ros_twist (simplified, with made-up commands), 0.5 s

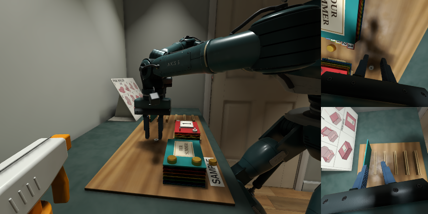R 456 -337 793, -11 -62 -78, -99 12 5, 34. L 522 -65 698, -1 0 -100, 95 -31 -1, 32. Base. Camera 578 390 887, -17 -96 -21, -98 17 0

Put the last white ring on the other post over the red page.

right_twist: {linear: {x: 0.039, y: -0.125, z: -0.018}, angular: {x: -0.18, y: -0.04, z: -0.51}}
right_gripper: {position: 0.034}
left_twist: {linear: {x: -0.027, y: -0.087, z: -0.001}, angular: {x: 0.00, y: 0.00, z: 0.00}}
left_gripper: {position: 0.032}
cmd_vel: {linear: {x: 0.000, y: 0.000}, angular: {z: 0.000}}
